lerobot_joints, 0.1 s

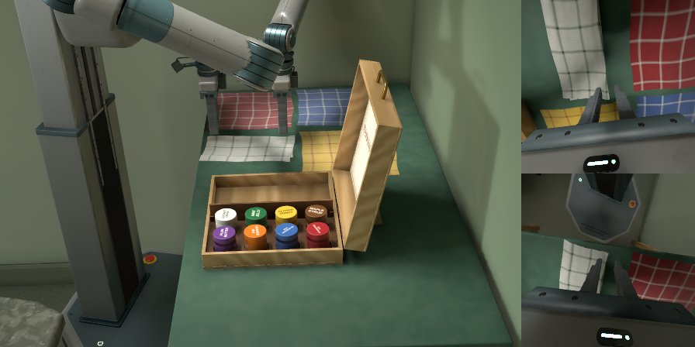R joints 62 -10 -117 114 -124 84 -60, 227 130 842, 0 0 -100, -23 97 0, 30. L joints 79 33 -124 121 58 -63 112, 418 161 842, 0 0 -100, -22 97 0, 30. Torso joints 848. Base. Camera 811 -1515 1751, -23 82 -52, 97 24 -5
{"right_j1.pos": 61.7, "right_j2.pos": -10.4, "right_j3.pos": -116.6, "right_j4.pos": 114.2, "right_j5.pos": -124.1, "right_j6.pos": 84.4, "right_j7.pos": -60.1, "right_grip.pos": 23, "left_j1.pos": 78.9, "left_j2.pos": 33.1, "left_j3.pos": -124.2, "left_j4.pos": 121.2, "left_j5.pos": 58.0, "left_j6.pos": -62.7, "left_j7.pos": 111.9, "left_grip.pos": 23, "t1.pos": 847.9, "forward.pos": 0.0, "left.pos": 0.0, "turn_left.pos": 0.0}

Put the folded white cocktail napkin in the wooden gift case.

{"right_j1.pos": 61.2, "right_j2.pos": -9.8, "right_j3.pos": -117.5, "right_j4.pos": 113.8, "right_j5.pos": -124.9, "right_j6.pos": 83.7, "right_j7.pos": -60.4, "right_grip.pos": 21, "left_j1.pos": 77.9, "left_j2.pos": 32.5, "left_j3.pos": -124.1, "left_j4.pos": 120.0, "left_j5.pos": 57.5, "left_j6.pos": -62.2, "left_j7.pos": 111.8, "left_grip.pos": 21, "t1.pos": 847.8, "forward.pos": 0.0, "left.pos": 0.1, "turn_left.pos": 0.0}
